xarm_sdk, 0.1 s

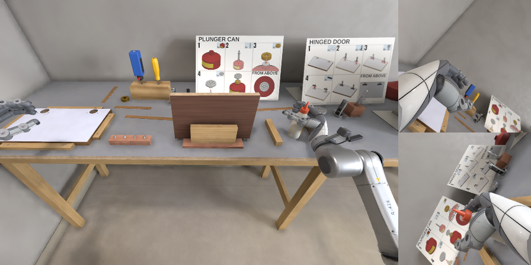R 714 -259 109, 67 73 15, 74 -66 -8, 71, tips 11 7 134, 25 94 136, 6 94 136, -11 96 131. L 447 498 197, 71 -71 -2, -65 -64 -40, 38, tips 14 -24 134, 25 -78 135, 6 -78 135, -11 -78 131. Base. Camera 136 12 454, 75 10 -65, 13 -99 0
right.set_servo_cartesian([714.5, -258.8, 108.5, -26.7, -80.1, -105.4])
right.set_gripper_position(582)
right.move_thumb(11.5, 7.1, 133.8)
right.move_index(24.9, 94.2, 136.0)
right.move_middle(6.2, 94.2, 135.6)
right.move_ring(-11.4, 95.7, 131.1)
left.set_servo_cartesian([447.5, 498.2, 196.9, -93.5, -66.5, -131.6])
left.set_gripper_position(310)
left.move_thumb(14.1, -23.6, 134.5)
left.move_index(24.8, -77.5, 135.5)
left.move_middle(6.4, -77.8, 135.1)
left.move_ring(-11.2, -78.5, 131.3)
base.move(0.0, 0.0, 0.0)

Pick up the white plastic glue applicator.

right.set_servo_cartesian([709.4, -264.6, 105.1, -38.6, -83.3, -93.3])
right.move_thumb(11.7, 6.8, 134.0)
right.move_index(24.8, 94.4, 135.9)
right.move_middle(6.2, 94.4, 135.6)
right.move_ring(-11.5, 95.4, 131.1)
left.set_servo_cartesian([447.6, 498.4, 196.7, -93.5, -66.5, -131.7])
left.move_thumb(13.7, -23.7, 134.5)
left.move_index(24.7, -77.4, 136.0)
left.move_middle(6.3, -77.7, 135.8)
left.move_ring(-11.2, -78.4, 131.3)
